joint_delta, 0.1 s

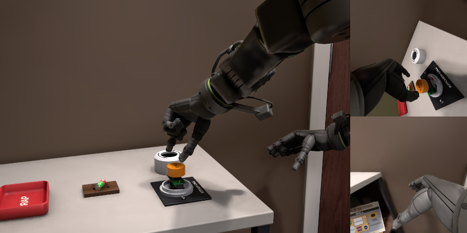R joints -32 3 -24 122 -46 -33 100, 381 -65 829, 60 53 -60, 73 -68 12, 81, tips 13 -10 103, 18 89 104, 3 90 105, -11 90 102, -24 88 86. L joints 99 66 -124 124 24 -48 40, 505 267 937, 34 38 -86, -77 64 -2, 26, tips 13 -13 104, 13 -66 105, 5 -36 62, -8 -34 55, -17 -33 50. Torso joints 748. Base. Camera 174 963 1207, 42 -87 -26, -90 -43 -2

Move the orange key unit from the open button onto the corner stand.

R501500500501501499499500 L444506515491443504491502t500502500i500498500m500500501r500500500l500500500 B500500500
